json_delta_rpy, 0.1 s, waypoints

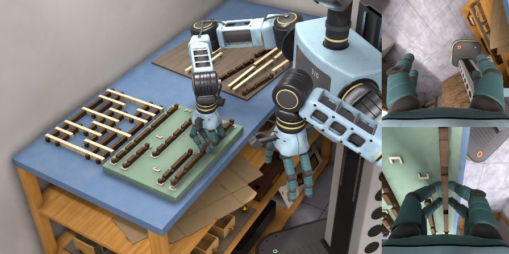R 389 -105 856, 0 0 -100, -63 78 0, 6, tips 18 -12 130, 19 11 131, -19 11 130, -19 -11 130. L 342 330 1086, 0 0 -100, 0 -100 0, 112, tips 19 65 131, 19 -65 131, -19 -65 131, -19 65 131. Base. Camera 770 1152 1911, -20 -77 -60, -95 29 -6

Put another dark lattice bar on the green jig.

{"right": {"position": {"x": 0.1, "y": 0.3, "z": -5.9}, "grip": 0.00, "thumb": {"thumb_x": 0.0, "thumb_y": 10.2, "thumb_z": -4.1}, "index": {"index_x": 0.0, "index_y": -19.3, "index_z": -9.6}, "middle": {"middle_x": 0.0, "middle_y": -17.5, "middle_z": -8.3}, "ring": {"ring_x": 0.0, "ring_y": 16.8, "ring_z": -8.2}}, "left": {"position": {"x": 0.2, "y": -0.7, "z": 0.1}, "index": {"index_x": 0.0, "index_y": -0.1, "index_z": -0.1}, "middle": {"middle_x": 0.0, "middle_y": -0.1, "middle_z": -0.1}, "ring": {"ring_x": 0.0, "ring_y": 1.1, "ring_z": -0.1}}, "base": {"forward": 0.0, "left": -0.1, "turn_left": 0.0}}
